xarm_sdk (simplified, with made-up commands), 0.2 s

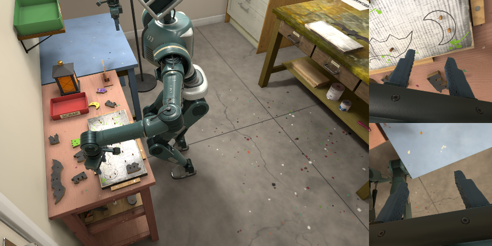R 285 -389 228, 0 0 -100, -1 -100 0, 70. L 408 521 82, 3 -15 -99, 37 92 -13, 47. Base. Camera 190 1178 1027, -14 -65 -74, -98 20 1
right.set_servo_cartesian([285.2, -389.2, 227.9, -179.9, 0.2, -0.3])
right.set_gripper_position(544)
left.set_servo_cartesian([407.6, 520.8, 81.6, -172.6, 4.9, 158.9])
left.set_gripper_position(360)
base.move(0.0, 0.0, 0.0)

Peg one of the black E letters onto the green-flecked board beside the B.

right.set_servo_cartesian([285.2, -389.2, 227.7, -179.9, 0.2, -0.3])
left.set_servo_cartesian([446.8, 516.2, 76.1, -174.6, 2.2, 176.3])
base.move(0.0, -0.1, 0.0)
